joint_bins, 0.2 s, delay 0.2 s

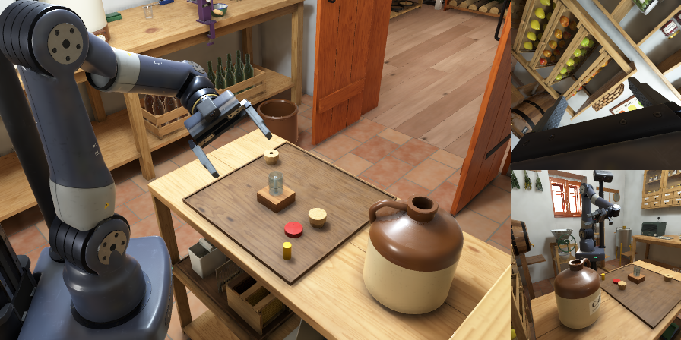R joints -51 10 108 -63 105 -28, 349 53 406, 40 -88 -27, 86 26 45, 110. Torso joints 528. Base. Camera 322 -632 855, 6 81 -58, 99 -11 -4

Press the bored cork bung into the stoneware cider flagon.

126 142 98 162 118 143 255 128 128 128 128
